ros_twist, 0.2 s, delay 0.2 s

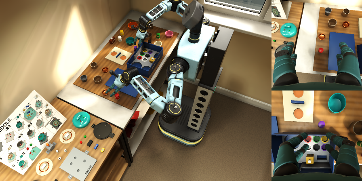R 477 -57 149, 27 0 -96, 0 -100 0, 47, tips 19 -31 131, 19 32 131, -19 32 131, -19 -31 131. L 403 417 211, 61 5 -79, 9 -100 0, 112, tips 19 66 131, 19 -66 131, -19 -66 131, -19 66 131. Base. Camera -178 1031 1316, 32 -47 -82, -88 -47 -7

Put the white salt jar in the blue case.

right_twist: {linear: {x: 0.227, y: -0.063, z: -0.001}, angular: {x: -0.01, y: -0.47, z: 0.07}}
right_gripper: {position: 0.046}
right_thumb: {thumb_x: 0.000, thumb_y: 0.000, thumb_z: 0.000}
right_index: {index_x: 0.000, index_y: 0.000, index_z: 0.000}
right_middle: {middle_x: 0.000, middle_y: 0.000, middle_z: 0.000}
right_ring: {ring_x: 0.000, ring_y: 0.000, ring_z: 0.000}
left_twist: {linear: {x: 0.000, y: 0.000, z: 0.000}, angular: {x: 0.00, y: 0.00, z: 0.00}}
left_gripper: {position: 0.112}
left_thumb: {thumb_x: 0.000, thumb_y: 0.000, thumb_z: 0.000}
left_index: {index_x: 0.000, index_y: 0.000, index_z: 0.000}
left_middle: {middle_x: 0.000, middle_y: 0.000, middle_z: 0.000}
left_ring: {ring_x: 0.000, ring_y: 0.000, ring_z: 0.000}
cmd_vel: {linear: {x: 0.000, y: 0.000}, angular: {z: 0.00}}
